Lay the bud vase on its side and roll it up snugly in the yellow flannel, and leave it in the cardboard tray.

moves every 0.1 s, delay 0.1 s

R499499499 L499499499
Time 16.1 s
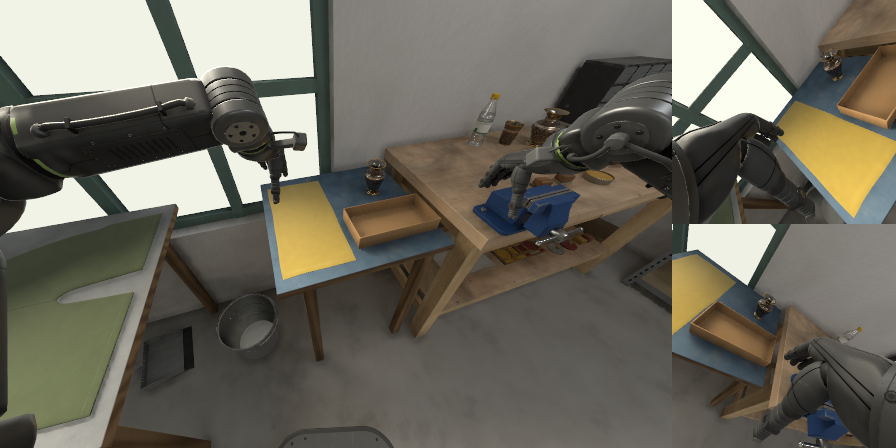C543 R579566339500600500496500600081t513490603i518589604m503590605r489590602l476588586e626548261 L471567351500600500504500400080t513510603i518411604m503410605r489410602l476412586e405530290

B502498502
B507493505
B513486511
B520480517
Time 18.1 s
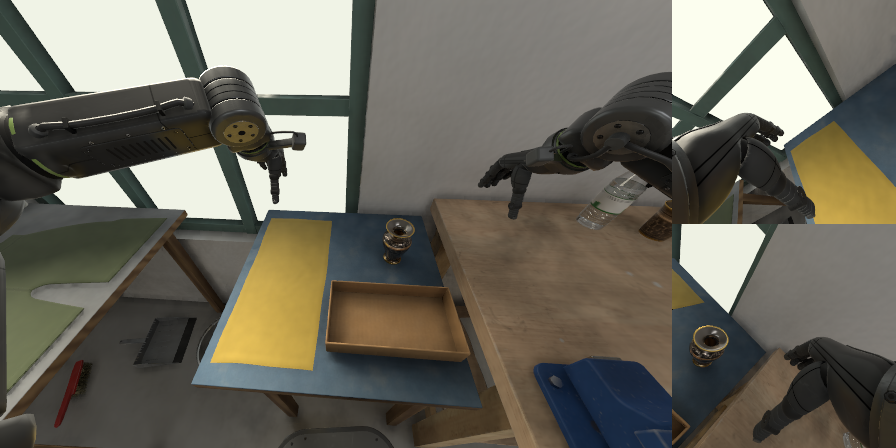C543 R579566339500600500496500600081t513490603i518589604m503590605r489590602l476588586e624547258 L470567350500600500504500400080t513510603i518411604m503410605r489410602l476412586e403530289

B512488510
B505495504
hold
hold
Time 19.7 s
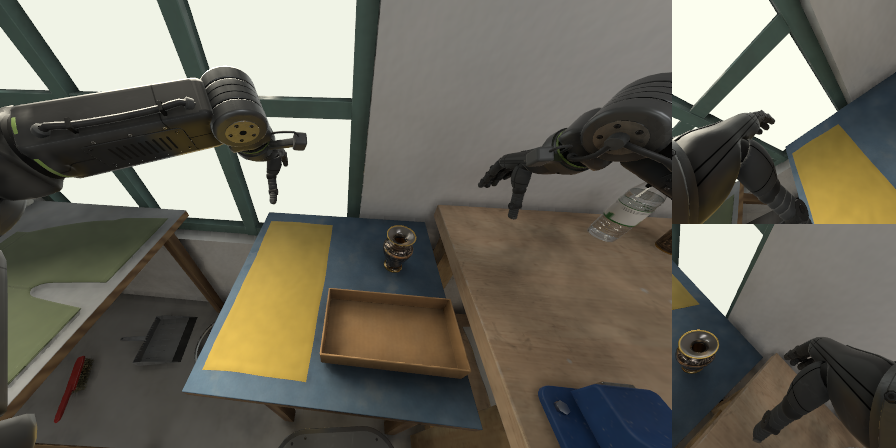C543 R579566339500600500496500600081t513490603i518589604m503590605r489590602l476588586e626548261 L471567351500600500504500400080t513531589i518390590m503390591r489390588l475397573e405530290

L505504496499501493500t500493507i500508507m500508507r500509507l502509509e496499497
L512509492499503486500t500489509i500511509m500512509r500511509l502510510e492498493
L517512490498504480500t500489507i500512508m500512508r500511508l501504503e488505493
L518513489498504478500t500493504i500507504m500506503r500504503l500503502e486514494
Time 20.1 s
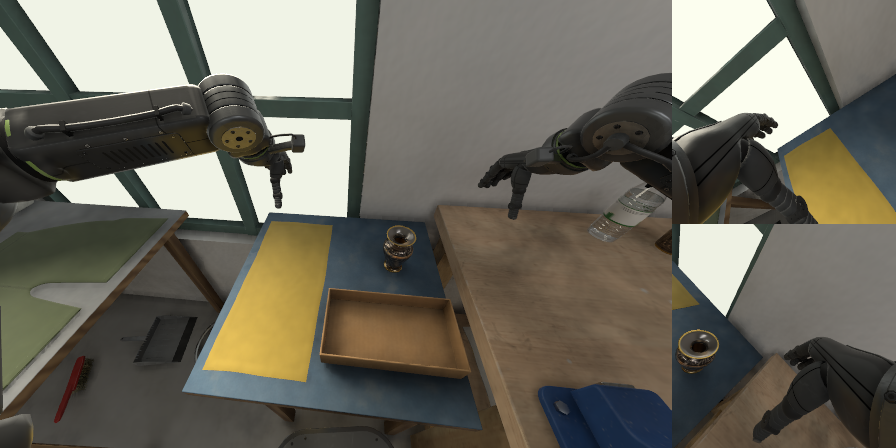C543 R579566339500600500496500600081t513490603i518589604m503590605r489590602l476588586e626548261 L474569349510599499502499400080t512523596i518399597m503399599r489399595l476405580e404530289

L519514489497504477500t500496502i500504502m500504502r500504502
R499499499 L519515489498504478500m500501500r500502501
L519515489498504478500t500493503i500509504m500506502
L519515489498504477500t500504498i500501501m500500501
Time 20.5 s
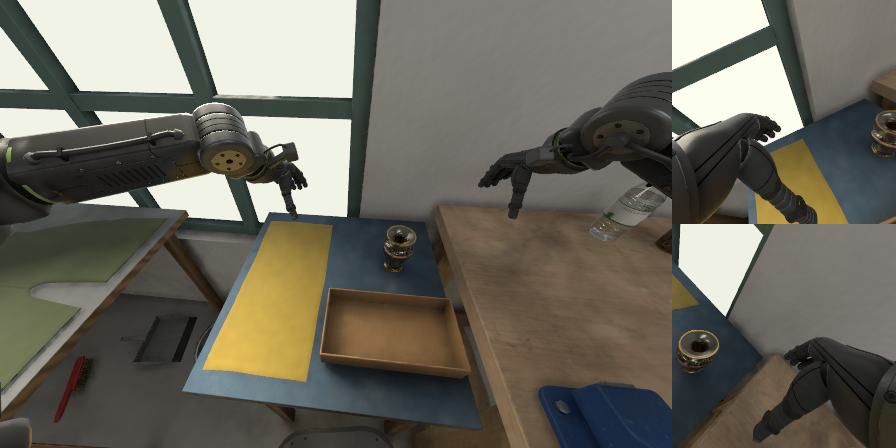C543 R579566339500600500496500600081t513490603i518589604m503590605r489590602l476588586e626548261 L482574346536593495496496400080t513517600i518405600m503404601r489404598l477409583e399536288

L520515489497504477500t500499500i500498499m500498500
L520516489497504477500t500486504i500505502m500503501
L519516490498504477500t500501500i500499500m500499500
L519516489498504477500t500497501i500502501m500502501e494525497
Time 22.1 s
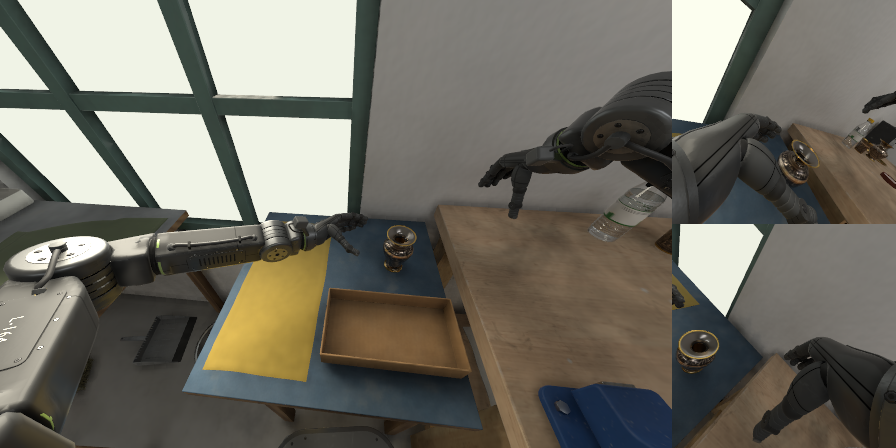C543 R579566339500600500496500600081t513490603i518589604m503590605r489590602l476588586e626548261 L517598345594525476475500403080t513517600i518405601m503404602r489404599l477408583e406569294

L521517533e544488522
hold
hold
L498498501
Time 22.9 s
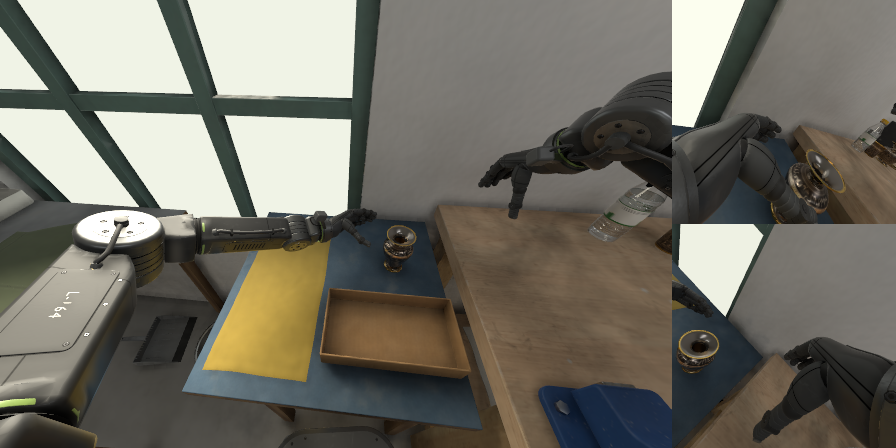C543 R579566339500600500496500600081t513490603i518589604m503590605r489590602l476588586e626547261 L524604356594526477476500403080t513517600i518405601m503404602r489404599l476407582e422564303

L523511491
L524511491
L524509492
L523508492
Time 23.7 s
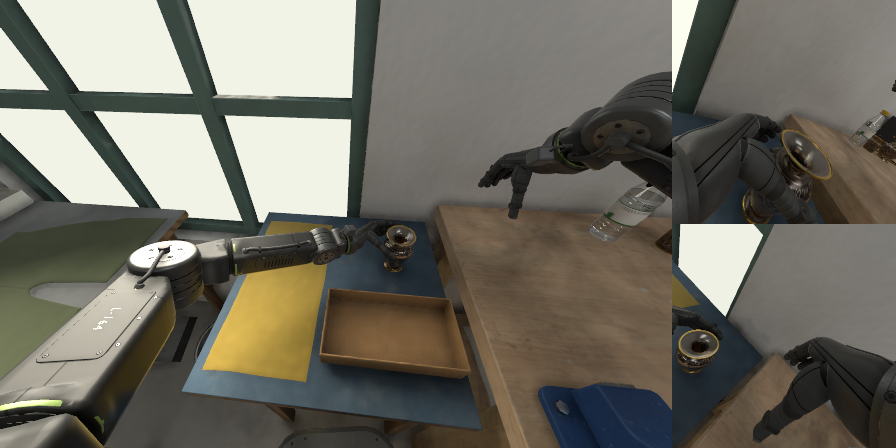C543 R579566339500600500496500600081t513490603i518589604m503590605r489590602l476588586e626547261 L541611351594526477476499403080t513517600i518405601m503404602r489404599l476407582e431580302

L514504495
hold
hold
hold
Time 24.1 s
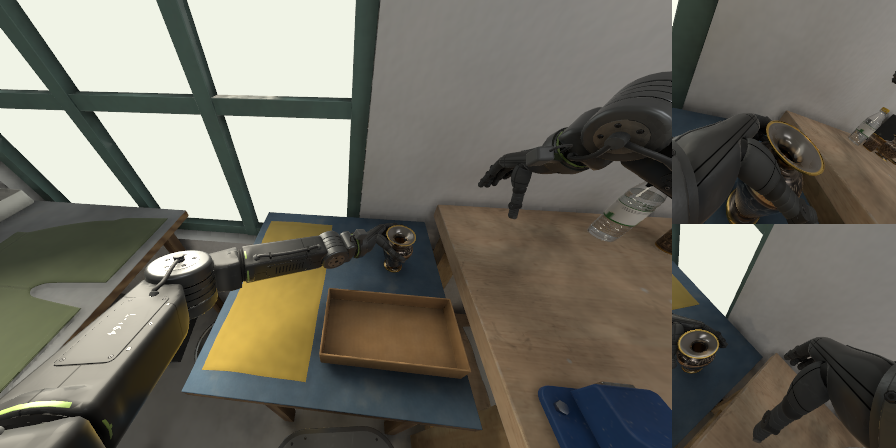C543 R579566339500600500496500600081t513490603i518589604m503590605r489590602l476588586e625547261 L545612350594526477476500403080t513517600i518405601m503404602r489404599l476407582e435585301

hold
Lt500498502i500501501m500503502r500502501l500506504
Lt500495503i500503502m500505503r500504503l500508505
Lt500494503i500504503m500505503
Lt500493503i500505503m500506502r500505502l500504502
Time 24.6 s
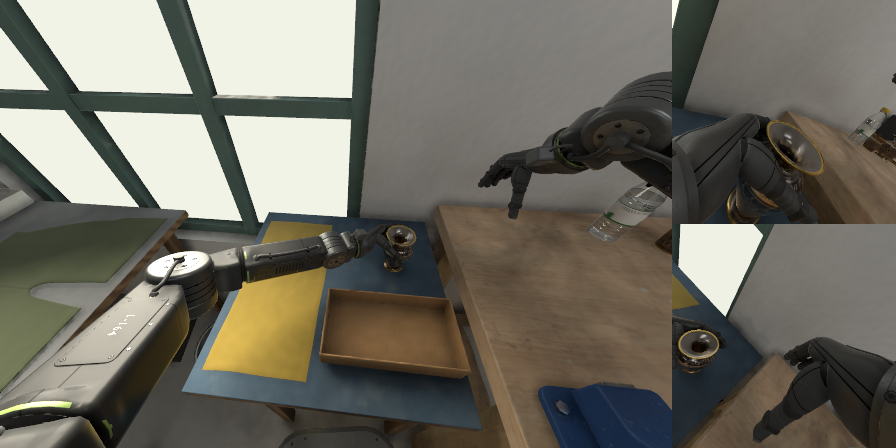C543 R579566339500600500496500600081t513490603i518589604m503590605r489590602l476588586e626547261 L545612350594526477476500403080t512515601i518406602m503407604r489406600l477413586e436585301

Lt500495502i500506503m500506501r500506501l500505502
Lt500496501i500506502m500506500r500506501l500505502
Lt500497501i500504501m500504500r500505500l500505502
Lt500496501i500506501m500504500r500506500l499500500
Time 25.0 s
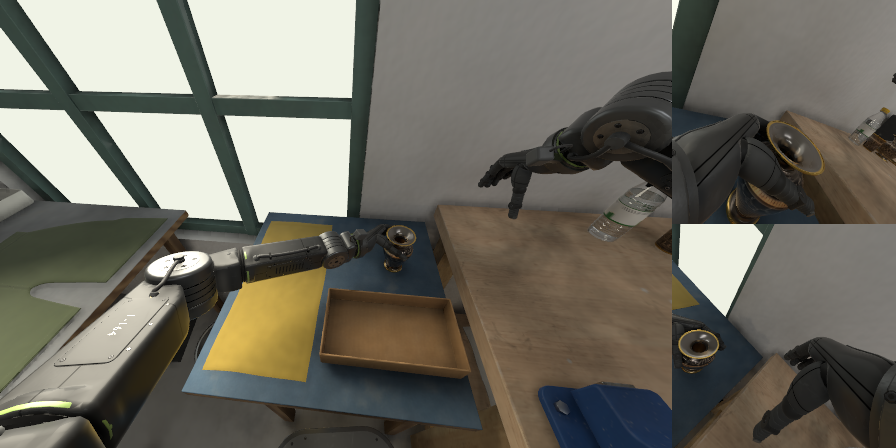C543 R579566339500600500496500600081t513490603i518589604m503590605r489590602l476588586e626547261 L545612350594526477476500403080t513508604i518413605m503414605r489412602l477422591e436585301

Lt500494500i500505500m500505500r500505500
Li500505500r500506500
Lt500501500i500503500m500505500r500506500
Li500504500m500505500r500506500
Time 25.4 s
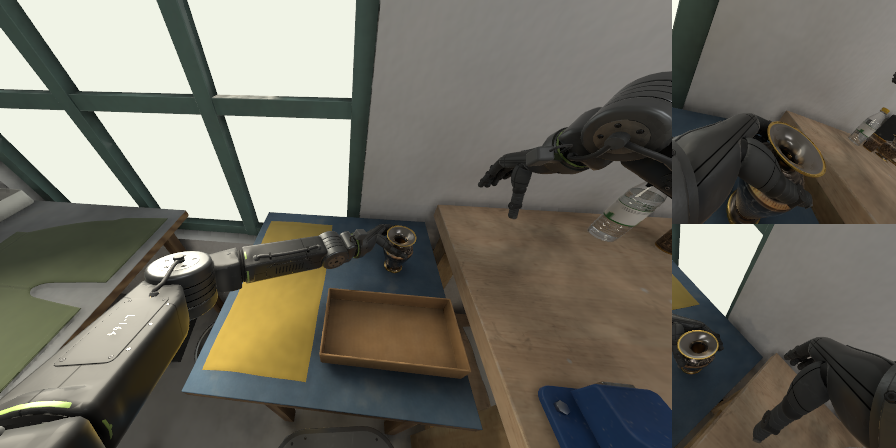C543 R579566339500600500496500600081t513490603i518589604m503590605r489590602l476588586e626547261 L545612350594526477476500403071t513503604i518420606m503419605r490419602l477424591e436585301

Li500504500m500505500r500506500
Li500504500m500505500r500506500
Li500504500m500505500r500500501
Lt499500500i500504500m500505500r500499500
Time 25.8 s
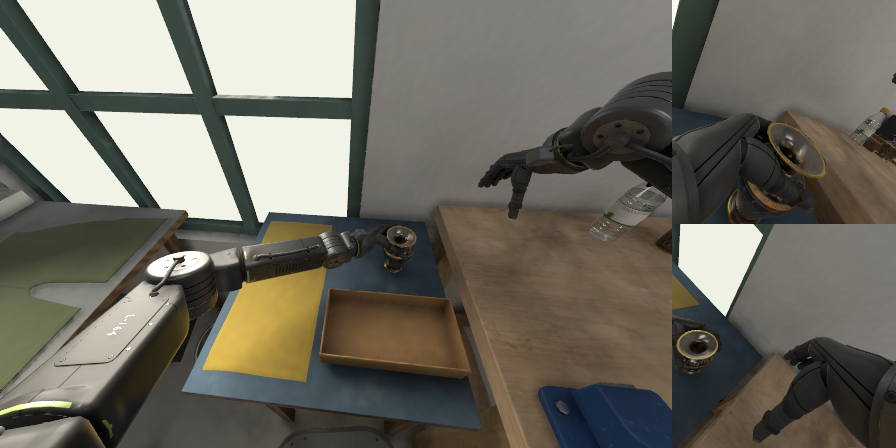C543 R579566339500600500496500600081t513490603i518589604m503590605r489590602l476588586e626547261 L545612350594526477476500403069t513506605i518424606m503425605r489425602l477424591e436585301

Li500504500m500502500
Li500504500m500499500
Li500504500
Li500505500
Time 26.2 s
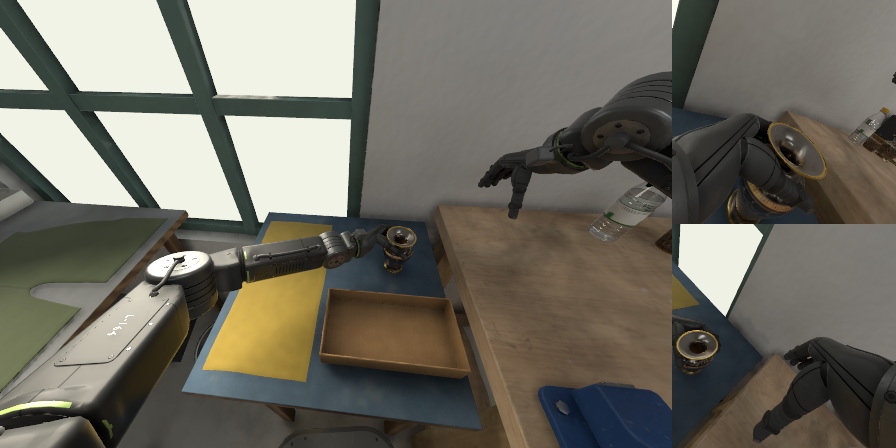C543 R579566339500600500496500600081t513490603i518589604m503590605r489590602l476588586e626547261 L545612350594526477476500403066t513507604i518429606m503427606r489424602l477424591e436585301

Li500505500
Li500505500
Li500505500
Li500506500
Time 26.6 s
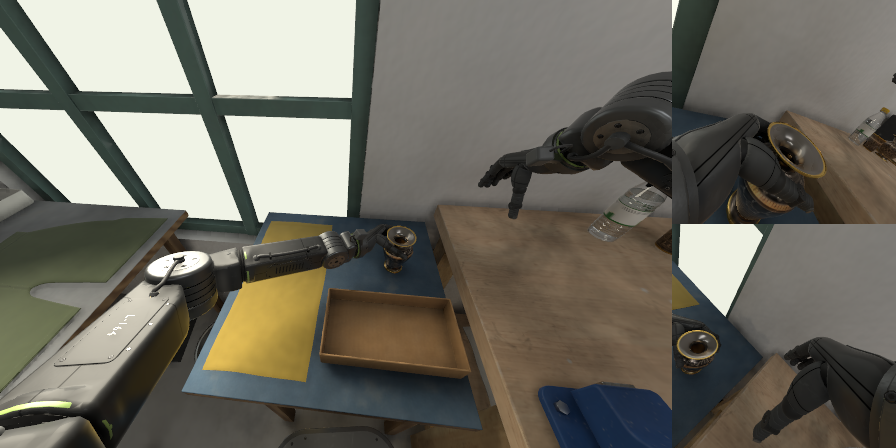C543 R579566339500600500496500600081t513490603i518589604m503590605r489590602l476588586e626547261 L545612350594526477476499403063t513506605i517435606m503426605r489424602l477424591e436585301

Li500506500
Li500506500
Li500507500
Li500507500
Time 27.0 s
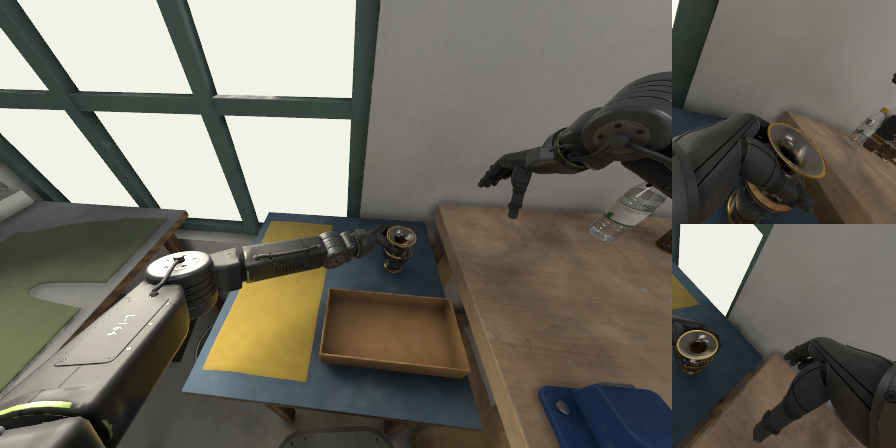C543 R579566339500600500496500600081t513490603i518589604m503590605r489590602l476588586e626547261 L545612350594526477476500403061t513507604i518440606m503426605r489424602l477424591e436585301

Li500508499
Li500509499
Li499509499
Li499509499
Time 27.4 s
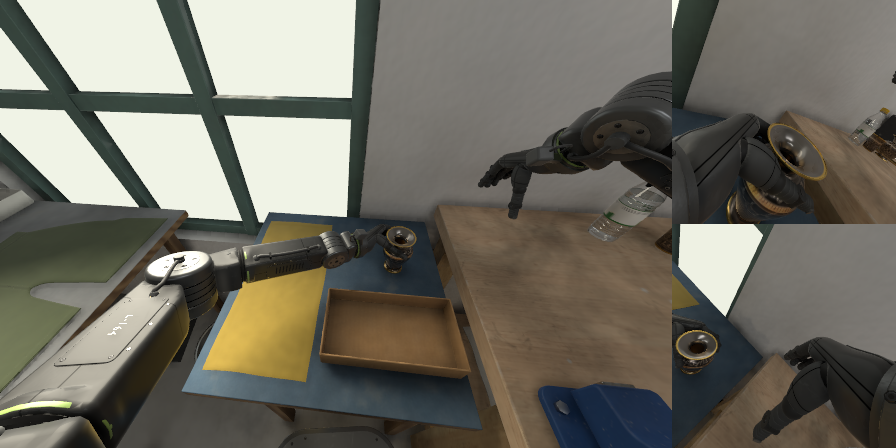C543 R579566339500600500496500600081t513490603i518589604m503590605r489590602l476588586e626547261 L545612350594526477476500403059t513507604i519445606m503426605r489424602l477424591e436585301

Li499510499
Li499510499
Lt500495502i499507498m500501500r500501500l500501500
Lt500485503i499510496m500504500r500502500
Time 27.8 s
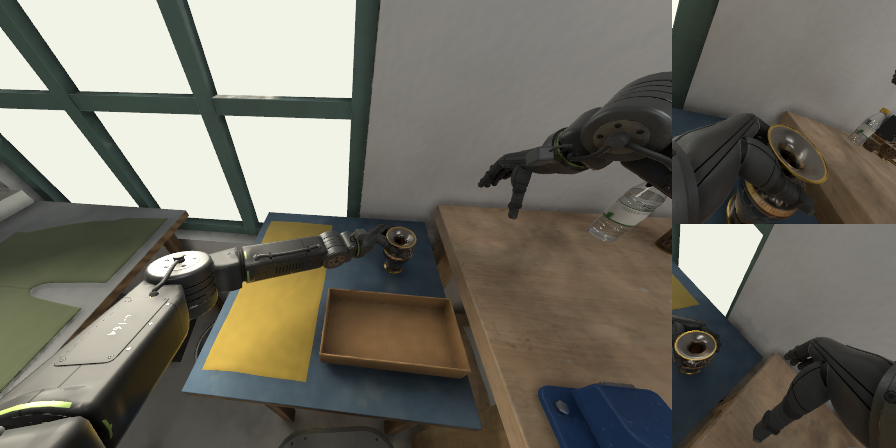C543 R579566339500600500496500600081t513490603i518589604m503590605r489590602l476588586e626547261 L545612350594526477476500403057t513508604i518450607m503426605r489424602l477424591e436585301

Lt500476503i499514493m500506499r500503500l500501500
Lt499475502i499514493m500506499r500504500
Lt497480500i498514493m500505499
Lr500503500l499500500
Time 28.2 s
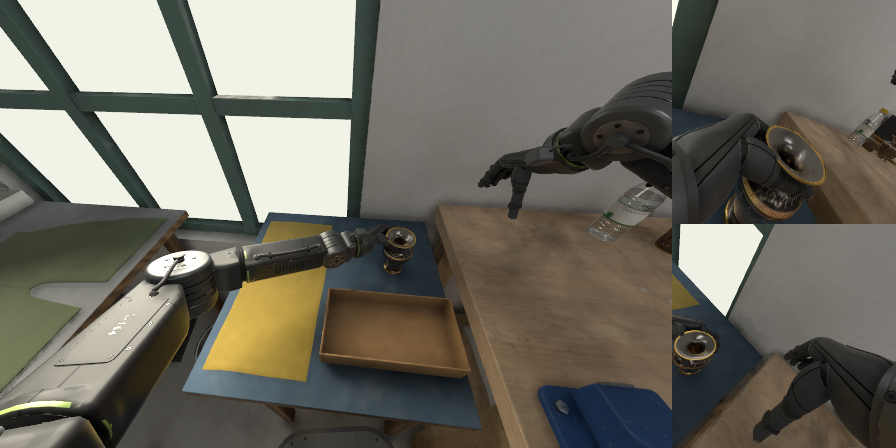C543 R579566339500600500496500600081t513490603i518589604m503590605r489590602l476588586e626548261 L545611350594526477476500403038t517495607i519457605m503431605r489427602l477428592e436585302

Lt495488499i498512495m500504500r500504500l500501500
Lt495488499i500511496
L498501499500500501500
L497492496t496486498i501512496m500503499r501504500l502500500
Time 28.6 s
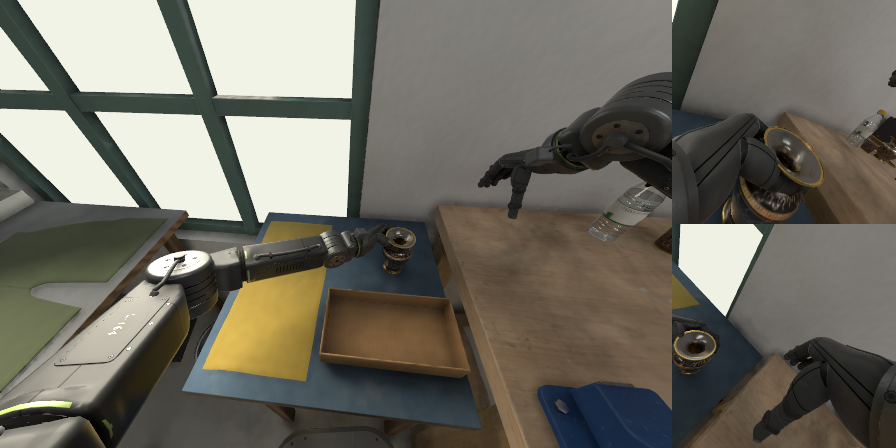C543 R579566339500600500496500600081t513490603i518589604m503590605r489590602l476588586e625548261 L546611350594525477476500403034t515492606i515457605m503434605r489429602l476428593e436585302

L496479494i500514494
L495468491
L495465491t499484498i500516493m500505500r500503500
L496474492i500513494
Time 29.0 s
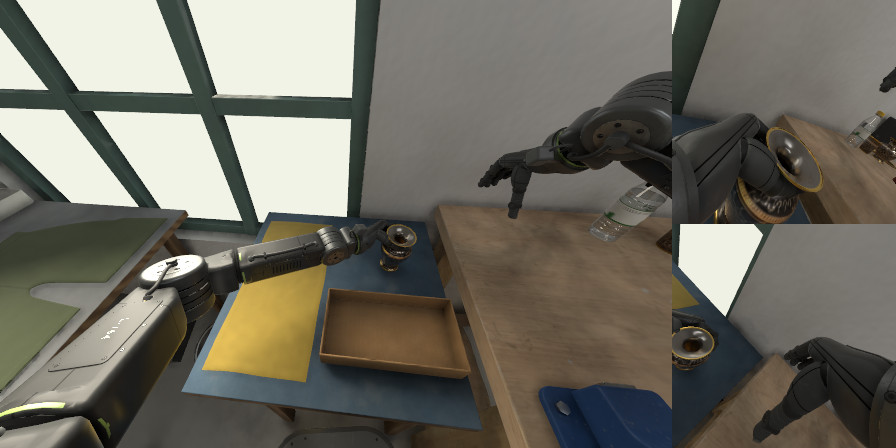C543 R579566339500600500496500600081t513490603i518589604m503590605r489590602l476588586e626547261 L545605348594526477476500403030t513491605i516460604m504436604r490430602l477428592e433587299

hold
Lt500483498i498513494m500502500r500503500
hold
hold
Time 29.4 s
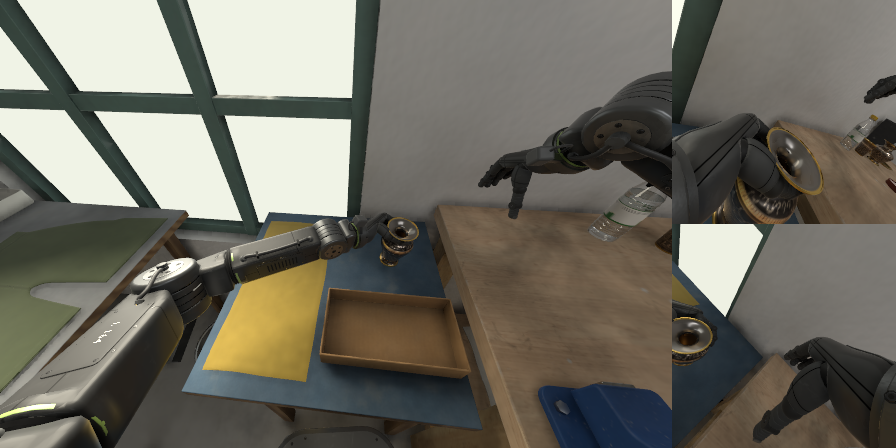C543 R579566339500600500496500600081t513490603i518589604m503590605r489590602l476588586e626547261 L544599347594526477476500403029t513491605i518460605m504438605r490431602l478428592e431587299

Lt501483498i498512494m500502499l499501500
hold
L499499498
L499498497t501484499i499509496r499503499
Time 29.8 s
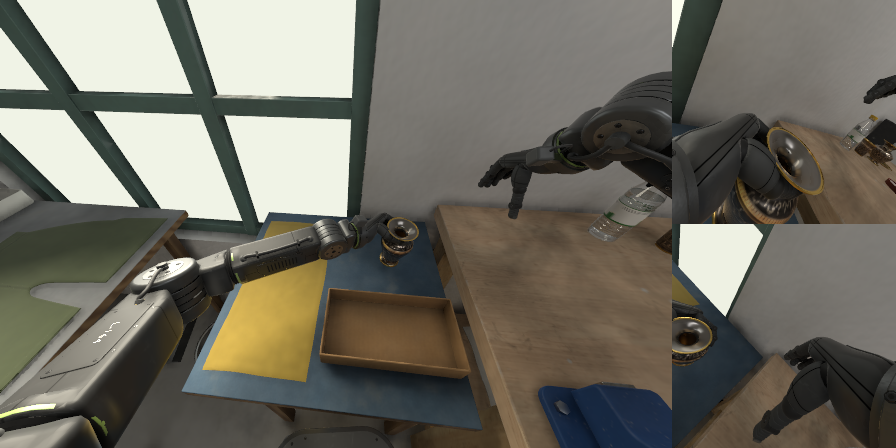C543 R579566339500600500496500600081t513490603i518589604m503590605r489590602l476588586e626547261 L544599347594526477476500403028t514491604i517462604m504438604r490431602l477429593e431587299

hold
hold
Li500513494l501499500
hold
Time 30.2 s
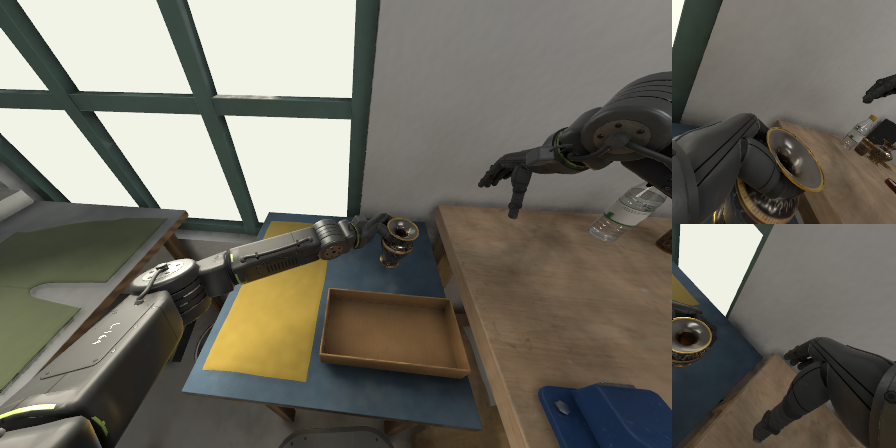C543 R579566339500600500496500600081t513490603i518589604m503590605r489590602l476588586e626547261 L544599347594526477476500403029t515491604i516460605m504439604r489432602l476429593e431588299

hold
L485496498501499508500t499484499i499511495
L470493498502497516500
L459490498503496521500
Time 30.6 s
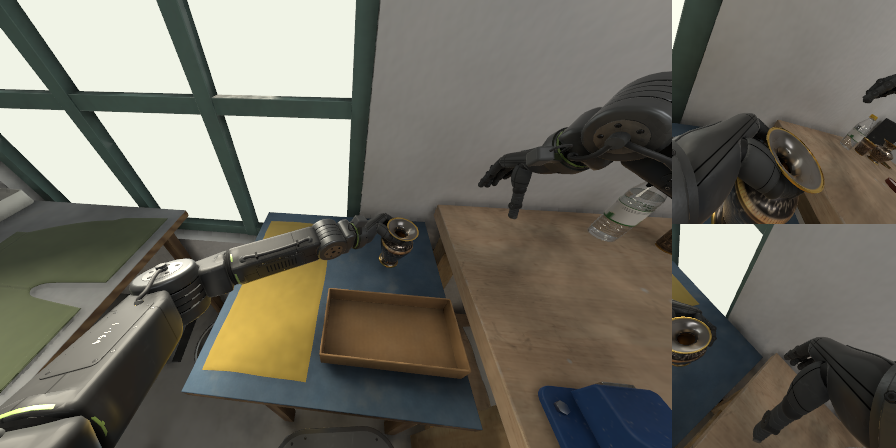C543 R579566339500600500496500600081t513490603i518589604m503590605r489590602l476588586e625547261 L543599347593528477476499403028t515491604i518460605m504439604r489432602l477428593e430587299

L458490498503497522500
L459490498503497523500
L459492499503497523500
L459494499503497523500t501484499i499510496r501503500
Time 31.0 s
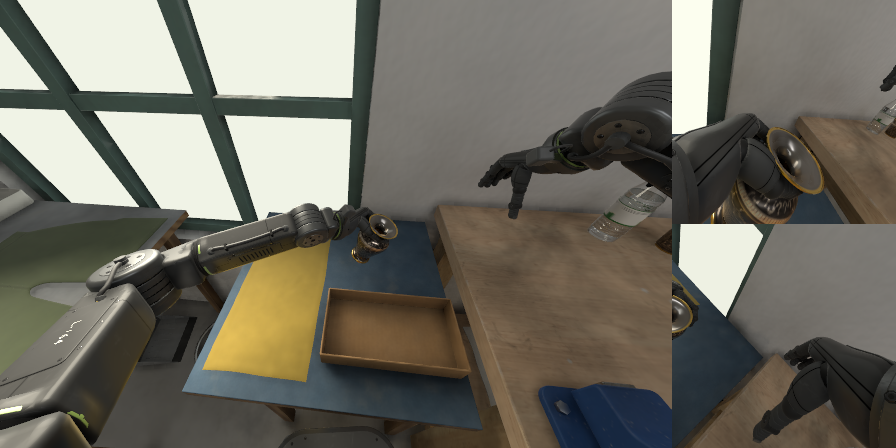C543 R579566339500600500496500600081t513490603i518589604m503590605r489590602l476588586e626547261 L528597347584552483482497402029t514491604i517460605m504439604r489432602l477428593e420580298

L458498498503497523500e480467499
L458502498503497523500
L458505498502497524500
L459510499502497524500
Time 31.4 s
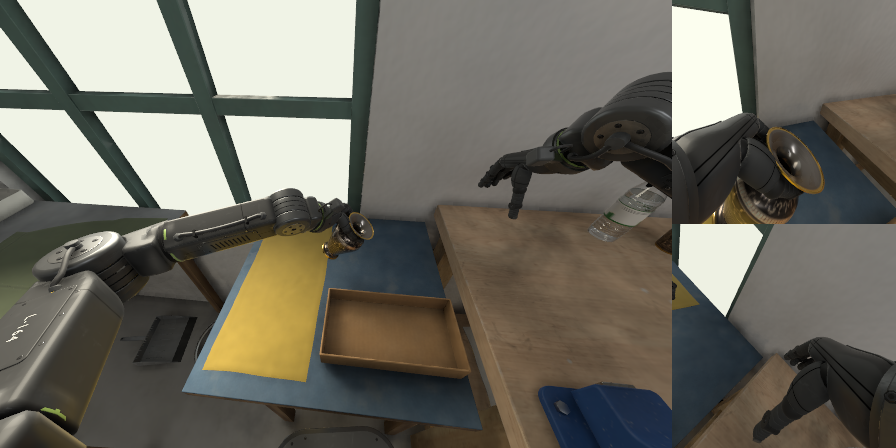C543 R579566339500600500496500600081t513490603i518589604m503590605r489590602l476588586e626548261 L513597347567574489487496401029t514491604i518460605m504439604r489432602l477428593e411569297

L460514499502496524500t500483498i498511495m499502499l500498499
L459519499503496523500
L459521499503496523500i497509496r500503500
L459524498503497524500i495505498
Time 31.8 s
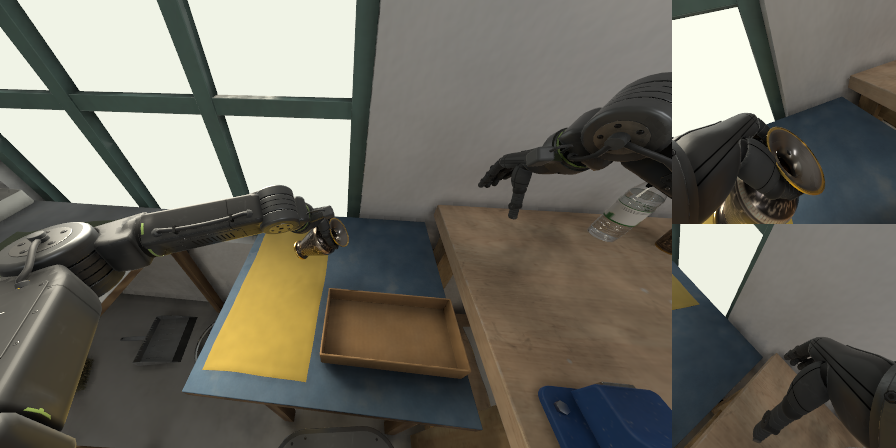C543 R579566339500600500496500600081t513490603i518589604m503590605r489590602l476588586e626548261 L498603347544590494493496400029t515492604i522461604m503439604r489432602l478428593e407564296

L460526499503497524500i496508497l499497499e495492498
L462527499502497524500i499510496r500503499
L465528499502496522500e502493502
L473528499502497517500e504495503
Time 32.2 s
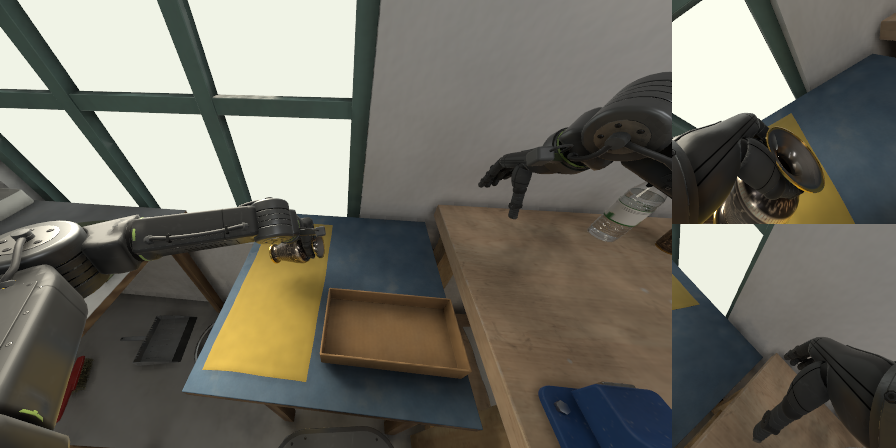C543 R579566339500600500496500600081t513490603i518589604m503590605r489590602l476588586e626547261 L483612347518598498498499400028t515490604i518460605m503438604r489432602l477428593e405562295

L481528499501498510500e503499502
L490529499e503507501
L495527499500500502500e504512501
L498519498e504510501
